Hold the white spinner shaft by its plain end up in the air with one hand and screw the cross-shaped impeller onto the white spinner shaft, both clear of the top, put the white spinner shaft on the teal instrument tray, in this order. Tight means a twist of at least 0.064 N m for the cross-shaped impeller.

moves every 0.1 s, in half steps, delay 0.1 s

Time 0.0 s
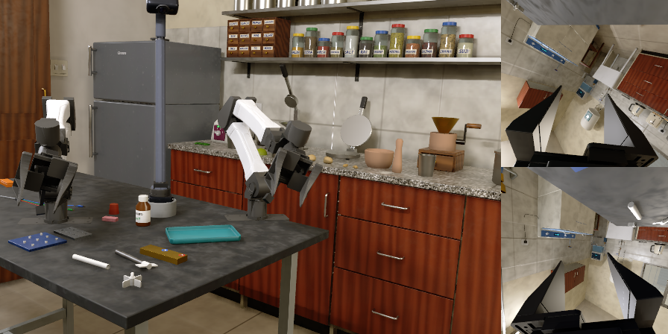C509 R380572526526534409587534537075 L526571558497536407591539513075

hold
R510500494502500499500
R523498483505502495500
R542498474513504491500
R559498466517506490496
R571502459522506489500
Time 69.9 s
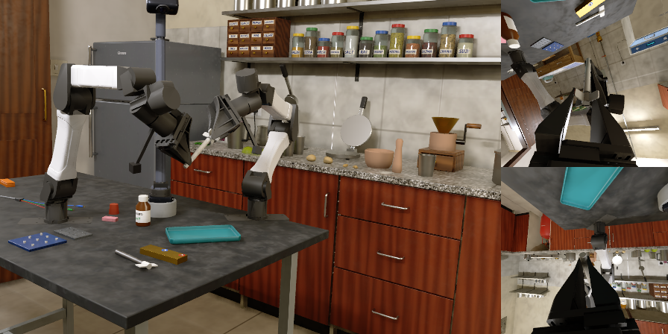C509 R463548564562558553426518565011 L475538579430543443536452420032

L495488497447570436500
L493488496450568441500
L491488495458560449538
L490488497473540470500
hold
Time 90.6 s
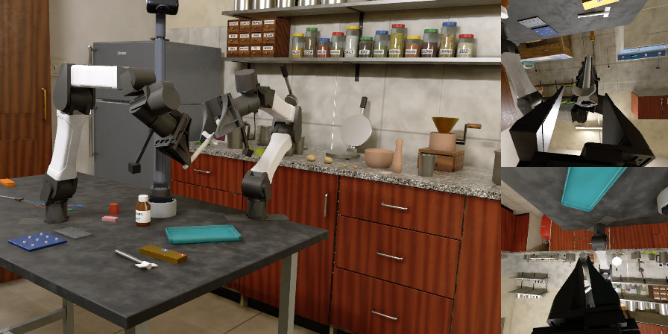C509 R463549564561559552426519565011 L474537579437534430570487430070

L501502498559422574500
L501502496560422576500
L503500497562420577500
L501494496560418576500
L499492498556420575494
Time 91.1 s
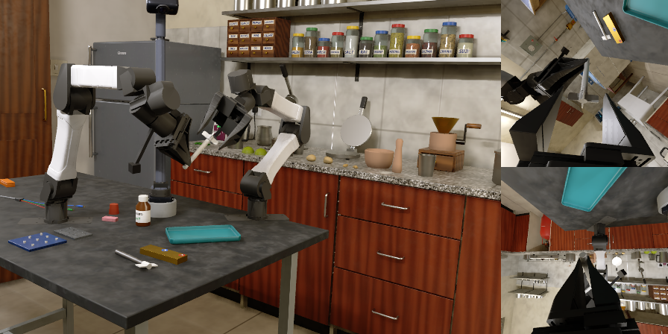C509 R463549564561559552426519565011 L474538578466543416580560499070

L501494498553426572500
L502498499547434563460
L502498499531458539460
L502498501514480518469
hold
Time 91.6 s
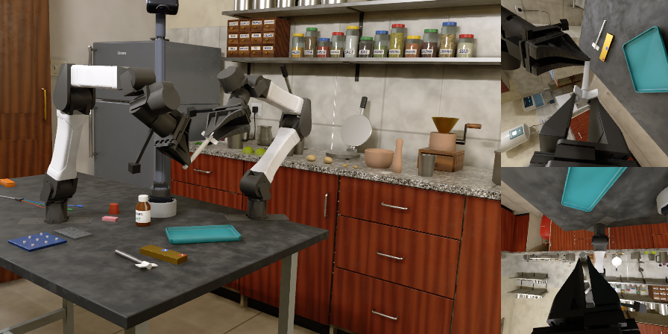C509 R463549564561559553426519564011 L474537577483560422531579553025

hold
hold
L499498502483524479500
L499498504463550455500
L495502503449570435500
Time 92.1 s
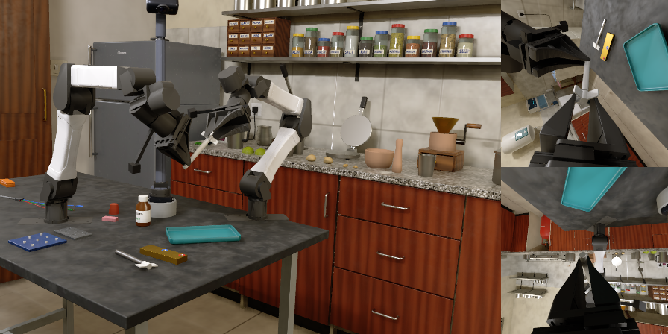C509 R463549564561559553426519564011 L475536578481556419541579545025

L495504503443576427500
L497502503440580424500
L499502504438580421500
L499500504438580421500
L499498504438580421500
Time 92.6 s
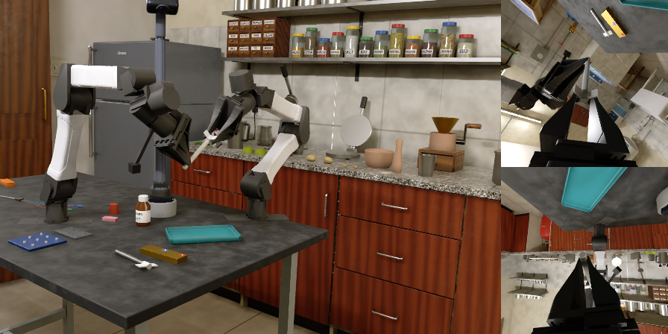C509 R463549564561559552426519564011 L474537578456536418587538470025

L499498504440580422500
L499496504440580424500
L499492504440580424500
L498490501442580424500
L496488499442582424500
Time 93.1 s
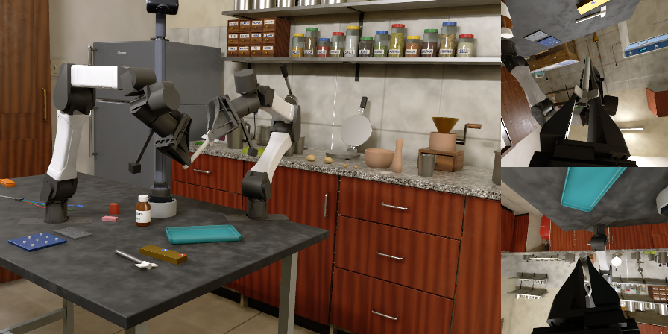C509 R463549564561559552426519564011 L474538578431540440545458421025

L497490497441580426500
L495490497444576431500
L495492497452566441540
L495492497470542465540
L495492497487520486534
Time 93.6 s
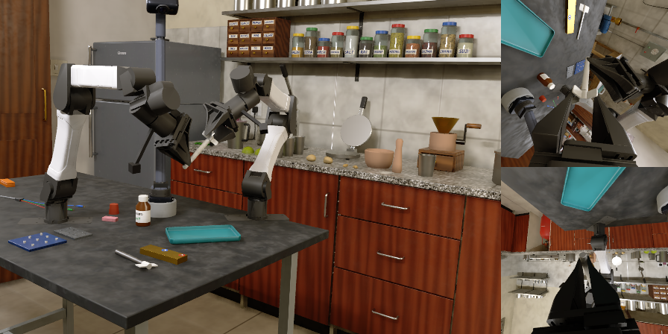C509 R463549564561559553426519565011 L474538578431561461463424446048

hold
hold
L498494501500502500500
hold
hold
L499496502
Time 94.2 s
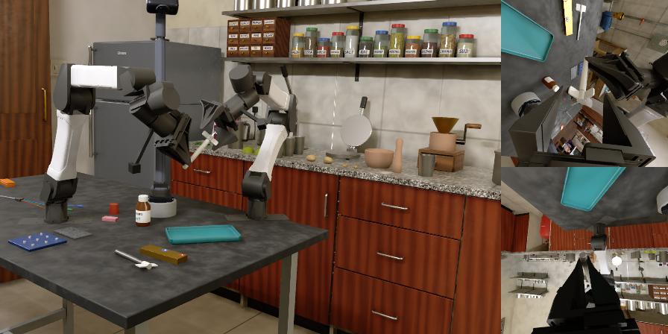C509 R463549564561559553426519565011 L474537578431562462459424449070

L499496502501498504500
L497498503515480523500
L498500501531458546500
L499502504543442561500
L499502502548434567500
L499502502550432567500
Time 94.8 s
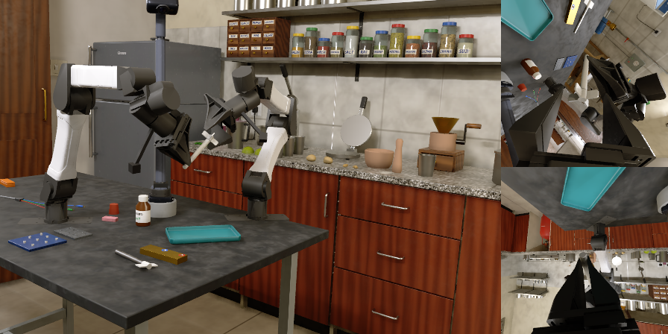C509 R463549564561559553426519565011 L473536578427549453502431427070

L502504501552430568500
L502504501552432568500
L502504499553430570500
L503502497552430570500
L501502496552430570500
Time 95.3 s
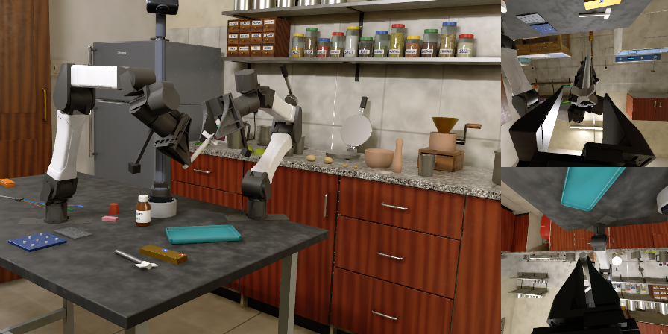C509 R463549564561559553426519565011 L474537578438534429572490431070

L501500498552428568500
L501500498555428567500
L501500498556428569500
L502496494554428568500
L501494496553428570500
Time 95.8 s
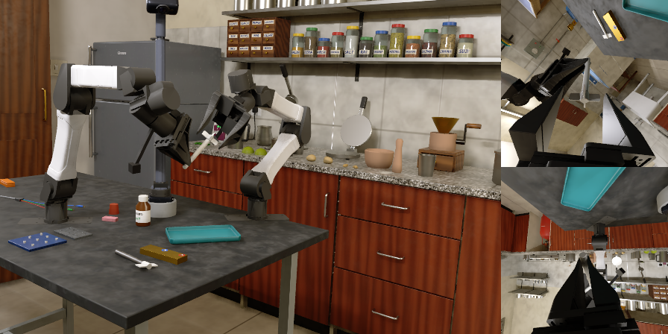C509 R463549564561559553426519565011 L474537578464541416582557493070

L501494498552428568494
L500494500549432565500
L500496500543442555460
L502496501527462536460
L500496500512484516468
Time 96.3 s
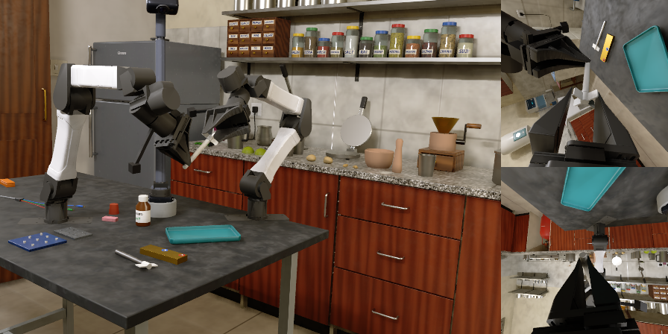C509 R463549564561559553426519565011 L474537577483560422531579554030

hold
L496496501501500502500
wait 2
L496496501484522483500
L496496501465546461500
L496500501453564444500
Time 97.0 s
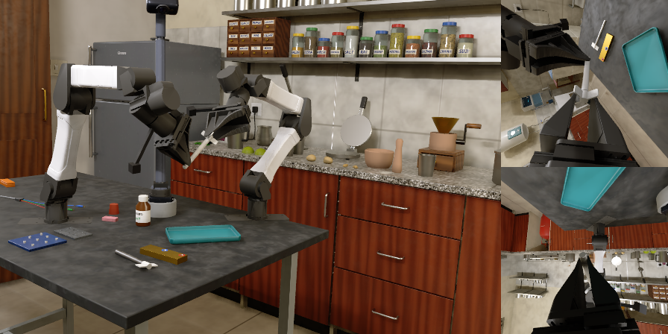C509 R463549564561559553426519564011 L475536578482558420536579549025

L496502501447570434500
L498500501446572432500
L497500503445572429500
L499498504444572431500
L499498504444572431500
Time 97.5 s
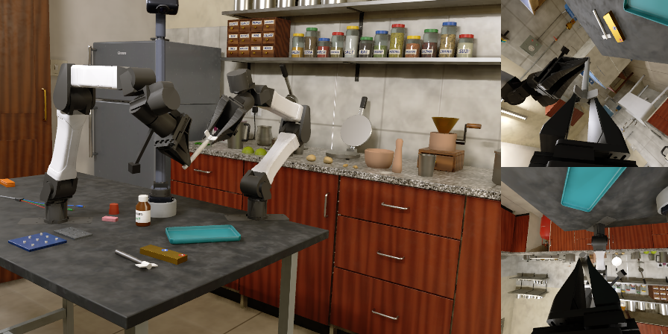C509 R463549564561559553426519564011 L474537578461538417585549482025

L499498502446572432500
L499498502447572430500
L499498502447572430500
L499494504445572433500
L499492502446572432500
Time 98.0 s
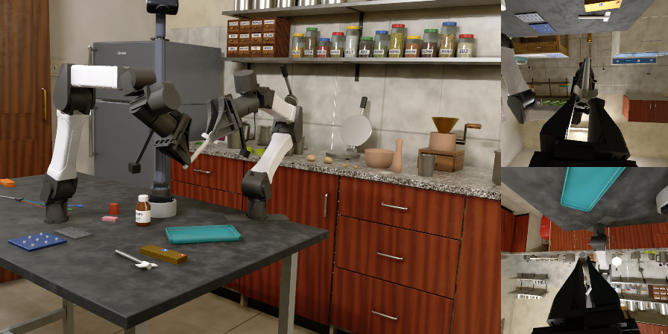C509 R463549564561559553426519565011 L474538578436537433564478426025

L499492502446574432500
L498490501445572433500
L496490499447572434500
L496490499452566439500
L495490497456560447540
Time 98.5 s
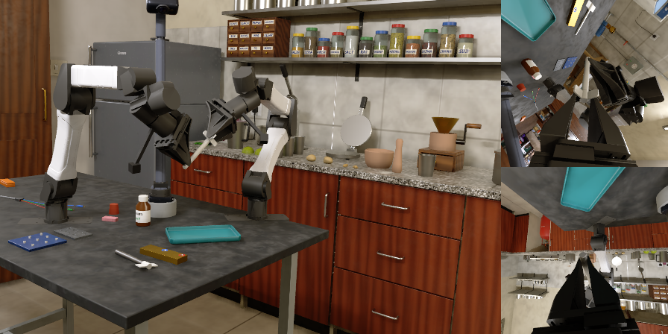C509 R463549564561559553426519565011 L474538578429555456487428432025

L495492497472538467540
L495492497487518486539
L496494501
hold
hold
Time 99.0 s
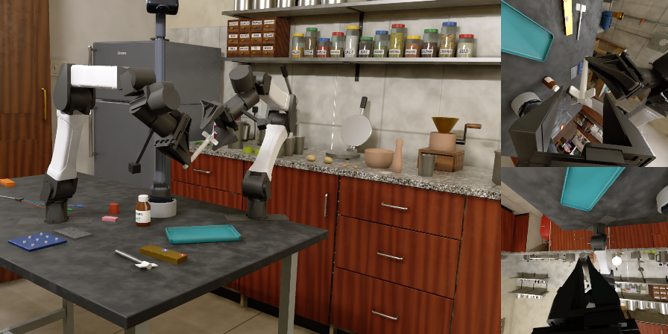C509 R463549564561559553426519565011 L474537578431562462459424450071

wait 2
L500498500518476526500
L500498500536450551500
L500502500550432569500
L502504501554426575500
L504504499558422576500
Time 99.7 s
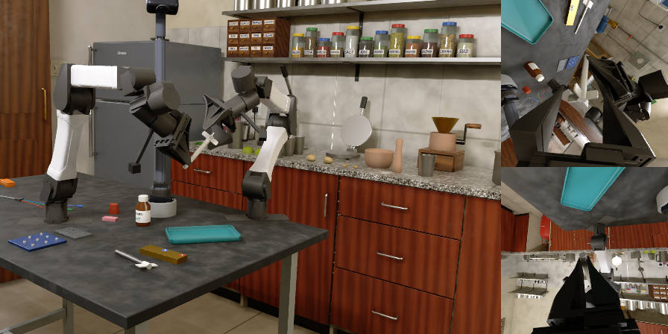C509 R463549564561559553426519565011 L473537578427550454497430429071

L502504499558422576500
L502502499558422576500
L501504498558422578500
L501500496558422576500
L501500496562420577500
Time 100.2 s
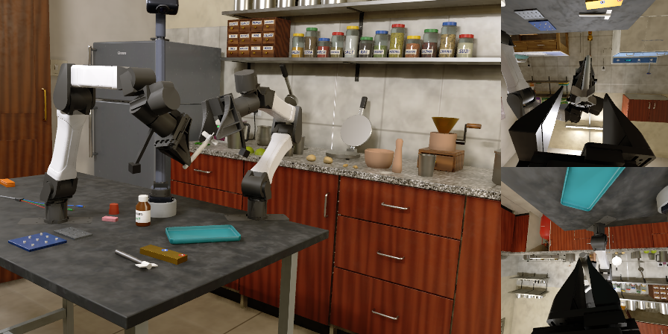C509 R463549564561559553426519565011 L474537578439533428575494434071

L501498496560418576500
L501494496559420574500
L501492496558420576500
L501492496558420578494
L501496498553426572500
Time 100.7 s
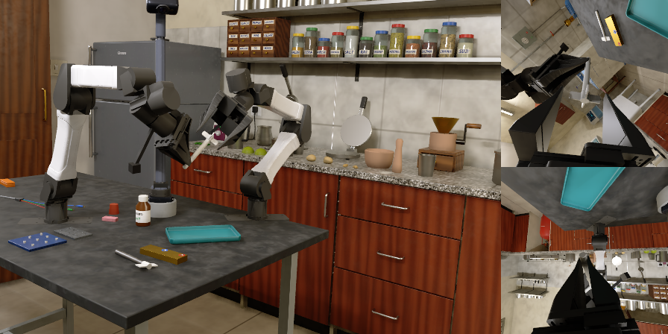C509 R463549564561559553426519565011 L474537577469544416575566507071

L502496501547434563460
L502496501533458540460
L500496500514482518468
hold
hold
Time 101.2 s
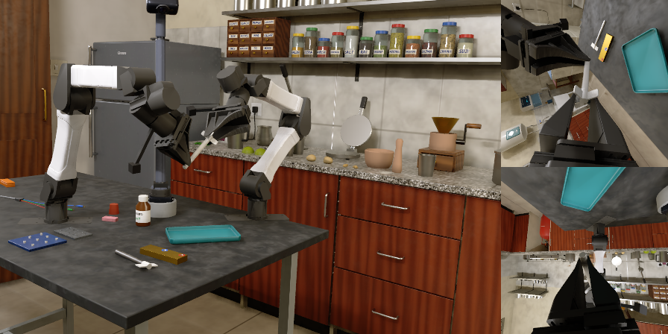C509 R463549564561559553426519565011 L474537577483561422530578554025

hold
L498496499482522483500
L498496501465546461500
L496500501452564441500
L496502501445570433500
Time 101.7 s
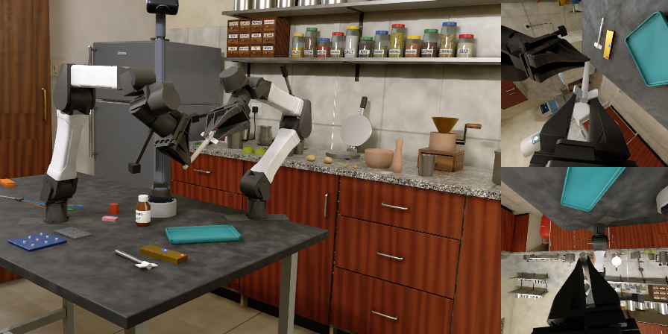C509 R463549564561559553426519565011 L474537577478553418552577536025

L498502501443574429500
L499500504443574429500
L499498504443572429500
L499496502443572429500
L499496502445574429500
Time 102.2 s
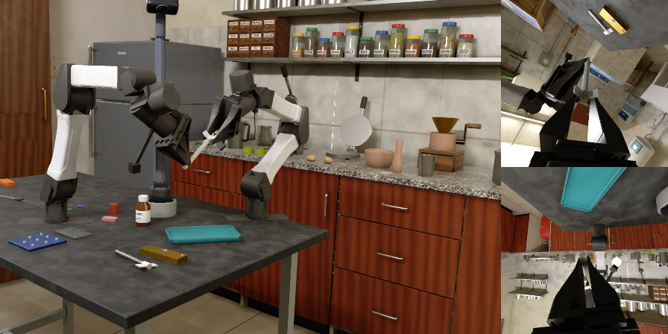C509 R463549564561560552426519564011 L474537578453536419587531463025

L499496502445576429500
L499492504445574429500
L499490504443574429500
L498490501444576431500
L498490501445576433500
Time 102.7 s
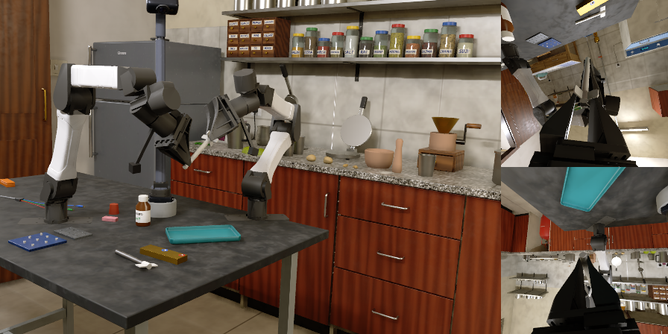C509 R463549564561559553426519564011 L474538578431541440543457421025

L496490501445576433500
L494488500445576433500
L494488498449570436500
L495488497454560446500
L497490497472538467500
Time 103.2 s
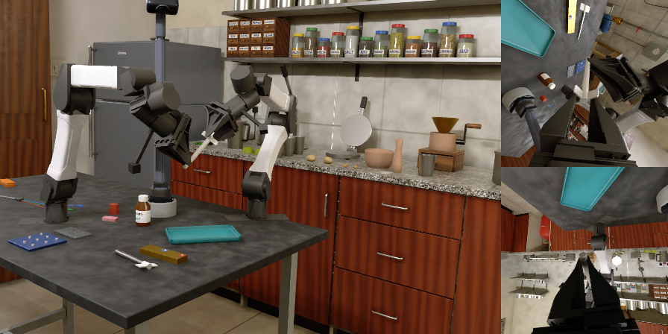C509 R463549564561559553426519565011 L474538578431562462462425447025

L495490497487518486500
hold
hold
hold
L494492498498502501540
L494492498498502501540
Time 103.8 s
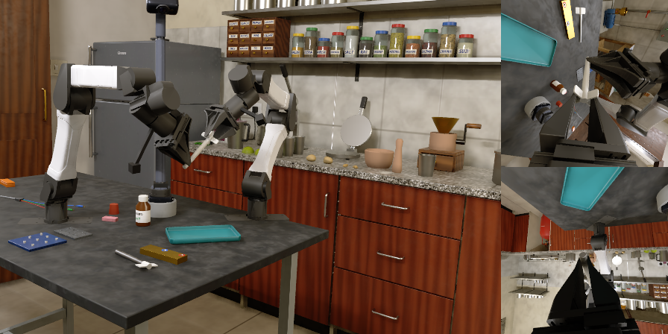C509 R463549564561559553426518565011 L474538578434566464448426458025

L495492497498502501540
L495492497498502501522
hold
hold
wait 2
L495492497511482522500
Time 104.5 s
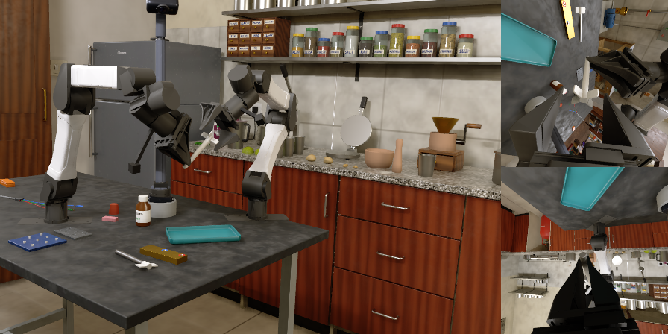C509 R463549564561559553426518565011 L474538578434566465448426458070

L496494499525460544500
L496500499538446558500
L499502502543442561500
L500502500543440561500
L500504500546438560500
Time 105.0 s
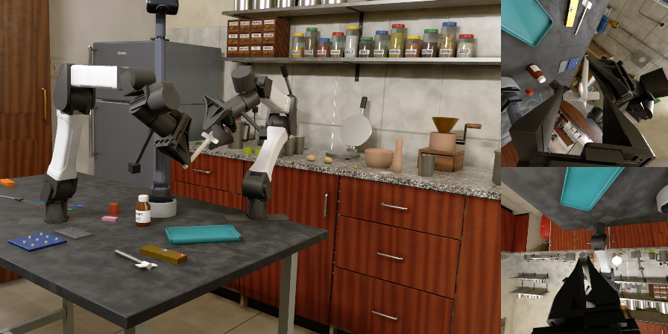C509 R463549564561559553426518565011 L474537578427551455492428431070

L502504499548436561500
L501502498545440562494
L501504498543442557500
L500504500536450549460
L500500500523468531460
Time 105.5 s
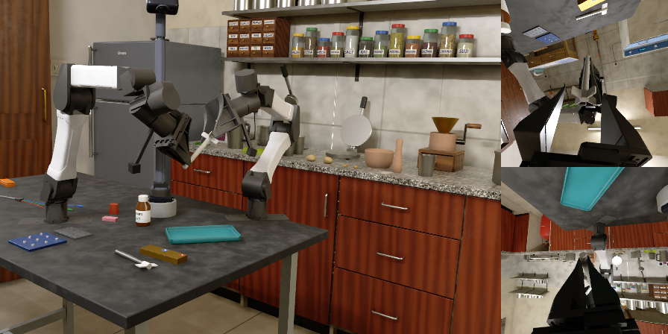C509 R463549564561559553426518565011 L474537578433536435559473424064

L501502498509486513468
hold
hold
hold
L496502501488520482500
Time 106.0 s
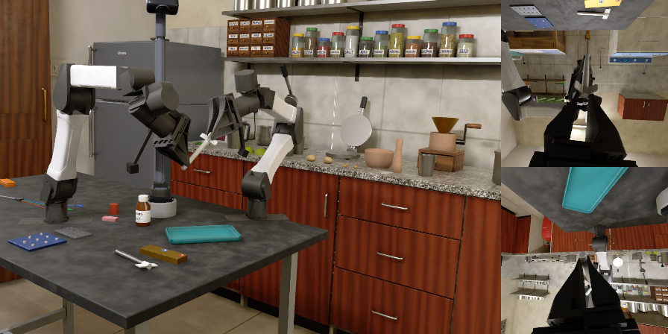C509 R462549563561560552427518565011 L474537578439534429573488432018

L496502501474542460500
L496500501463558446500
L494500500459562443500
L494500500456564440500
L494500498456564440500
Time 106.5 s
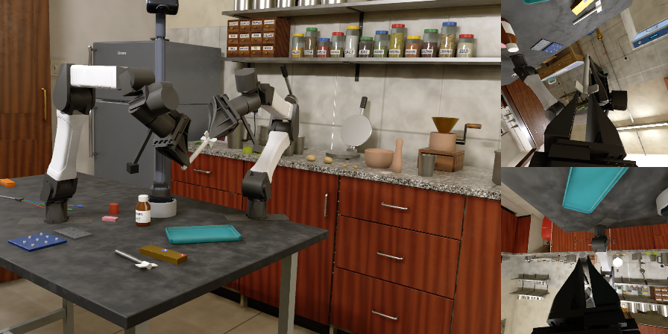C509 R462549563561560552426519565011 L474537578429542443532447421018

L492498498455568438500
L490498499456568440500
L492498498455564442500
L495498497462554450500
L495498497474538466500
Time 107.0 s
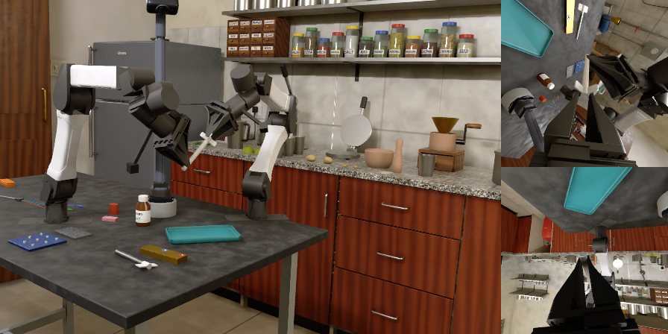C509 R462549563561561551426520565011 L474537578431561461463424447018

hold
hold
hold
hold
L492498498495508497540
L495498497495508497540
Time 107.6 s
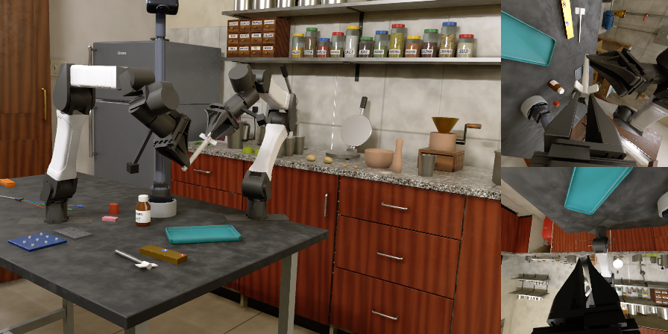C509 R462549562561561550426520565011 L474537578434565463451425456020

R507490512 L495498497497506497528
hold
L503488505
L514474518497498503500
L521464529499496504500
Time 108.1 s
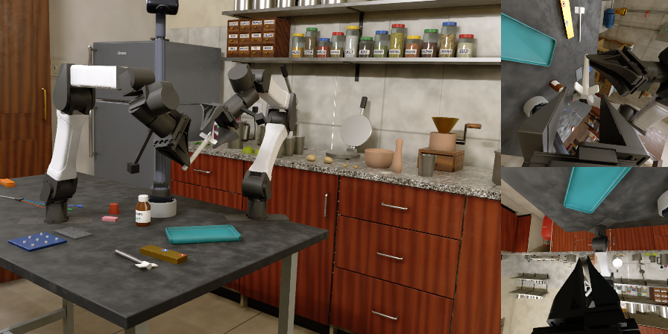C509 R462549563561560551426520565011 L475536579434566464449425458060

L529456537
R504500509500500500500 L528454541498494501500
R498512506496506507500 L529458539498490499500
R495528505494514515500 L524464535499488498500
R494534507494520521500 L519472528499488498500
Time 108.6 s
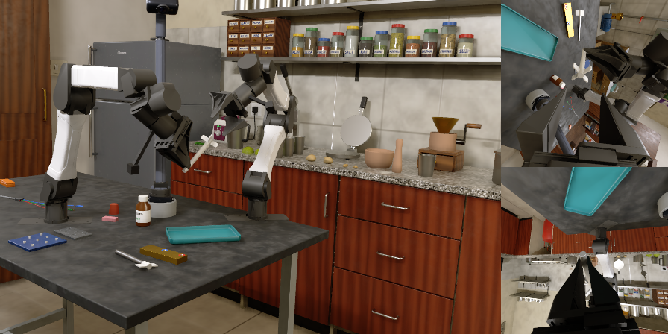C509 R462552563560563549427518566011 L481528586435565460452425455060

R497542512495524526500 L513480520
R500554515497526532500
R497566520496528536500
R497570520495532534500 L505498505501496498500
R496580522494534531500
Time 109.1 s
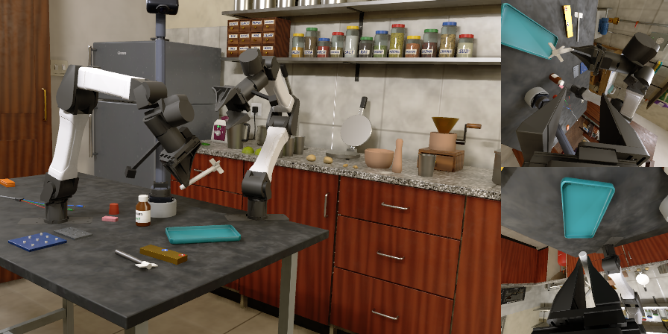C509 R461565566550579535440502580011 L482525589437565458453424454060

R497582520490538530500
R499580518488538528500
R502576517489536524500
R501570513491528518500
R499566510492520512500
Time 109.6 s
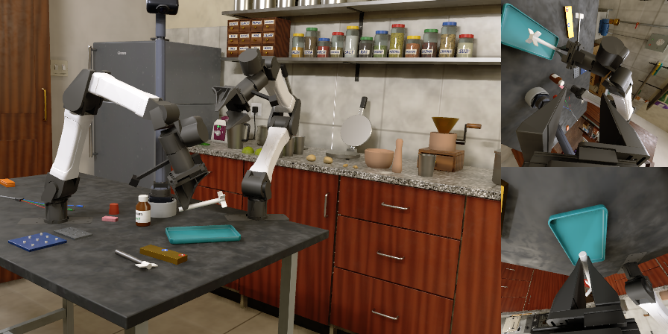C509 R460581570539591514467499594011 L482525589437565457453425454060

R498558508495512509500
R498548506
R501534502
hold
R502514501
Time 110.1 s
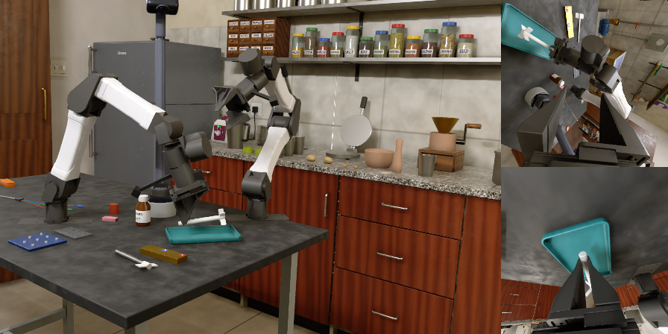C509 R460590572535593510474500596011 L482525589437565457453425454060

hold
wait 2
R499518504
R497524503
R498528501501500502500
R501530498504502501500
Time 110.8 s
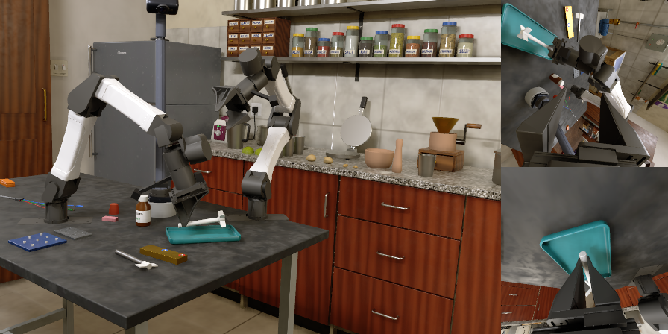C509 R459592572535593510474500596011 L482525589437565457453425454060

R504532499
R504536499
R504534499
R502532499
R501524498
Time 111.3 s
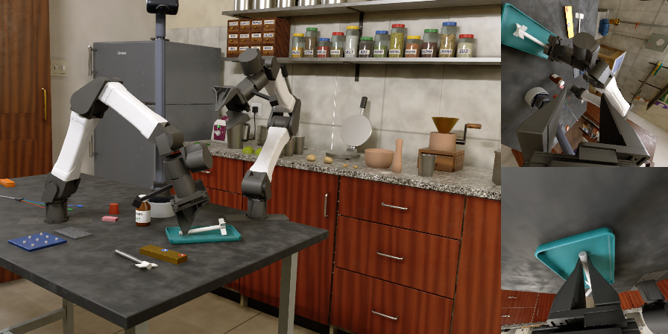C509 R460597572535593510474499597011 L482525589437565457453425454060

R498524499502500501519
R493526502
hold
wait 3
R500488500502500499500
R502456499501500496504
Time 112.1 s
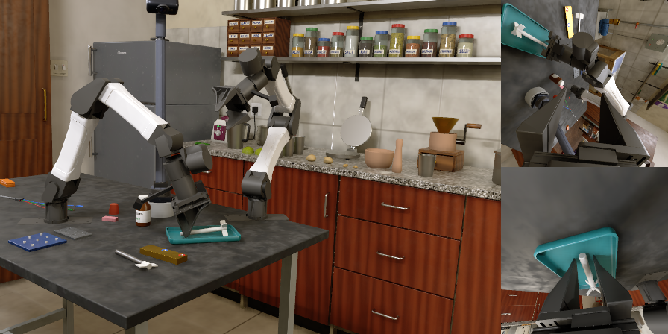C509 R461598571537593510474500597030 L482525589437565457453425454060

R501432498499500496500
R503416497498500493508
R502404494
R497400497498498491506
R490412497
